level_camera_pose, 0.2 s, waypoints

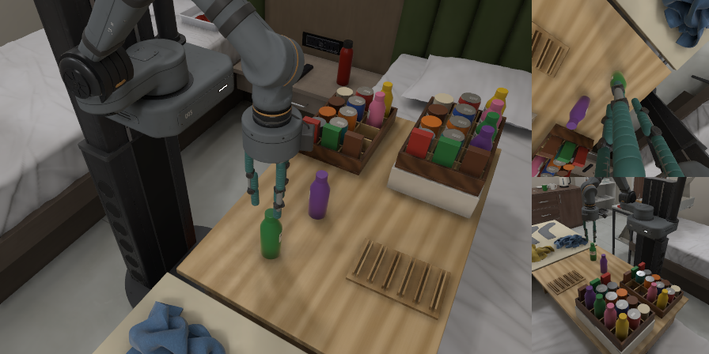R 12 595 565, 0 100 0, -62 0 -78, 47. Base. Camera 1562, 0 69 73, 100 0 0
R503649391500600500438500422047 B500500500

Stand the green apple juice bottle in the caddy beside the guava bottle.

R503653392
